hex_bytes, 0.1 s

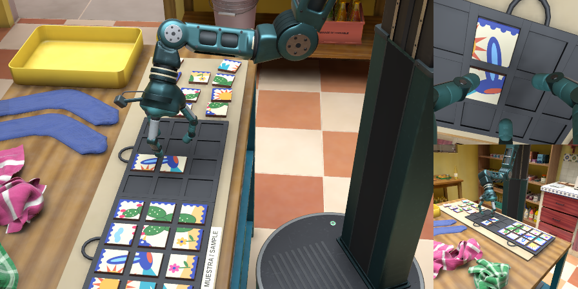R -141 809 994, 0 100 0, 37 1 93, 70, tips 0 -43 153, 37 22 153, -37 21 152. Base. Camera 879, -2 64 77, 100 3 0

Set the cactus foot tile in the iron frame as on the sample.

8C58E17FF7F580096786C800800800800800800800800800800800800
